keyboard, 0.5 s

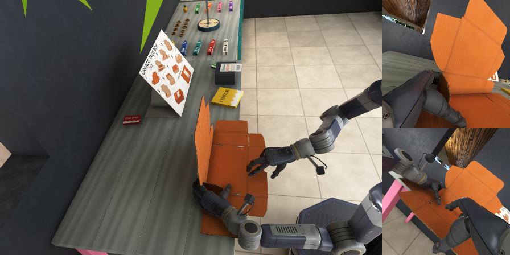R 165 845 568, -52 85 -5, -85 -52 -9, 92, tips 15 -8 124, 24 97 127, 6 102 125, -10 40 66, -22 39 60. L -24 850 536, -2 43 90, 93 34 -14, 96, tips 27 14 122, 21 -103 125, 4 -107 125, -13 -107 122, -28 -105 102. Base. Camera 874, -9 70 71, 99 12 0

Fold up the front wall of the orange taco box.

R> a30 r8 w4 k1 j6 x1 thumb 0 1 0 L> x7 thumb 5 0 2 index 0 3 1
